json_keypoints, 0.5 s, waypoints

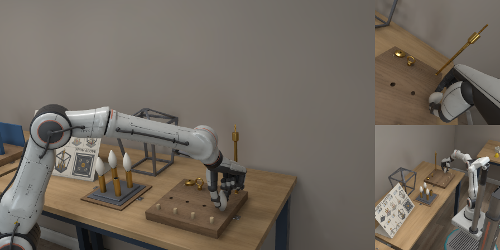R 648 -275 42, 0 0 -100, 100 7 0, 14, tips 22 40 176, 22 90 178, 10 62 93, -14 58 83, -30 57 75. Base. Camera -231 -965 680, 69 65 -31, 67 -74 -6
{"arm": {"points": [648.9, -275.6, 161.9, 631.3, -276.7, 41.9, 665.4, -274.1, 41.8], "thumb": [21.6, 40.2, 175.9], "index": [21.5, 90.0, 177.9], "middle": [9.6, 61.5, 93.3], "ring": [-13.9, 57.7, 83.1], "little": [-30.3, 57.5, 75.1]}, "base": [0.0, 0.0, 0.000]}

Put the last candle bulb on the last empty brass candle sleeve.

{"arm": {"points": [635.3, -237.4, 225.2, 624.9, -239.1, 105.2, 644.6, -235.3, 105.1], "thumb": [22.6, 51.2, 173.4], "index": [23.3, 80.2, 174.9], "middle": [9.6, 63.9, 88.7], "ring": [-13.8, 59.9, 80.5], "little": [-30.6, 59.4, 72.2]}, "base": [-0.1, -0.2, 0.000]}
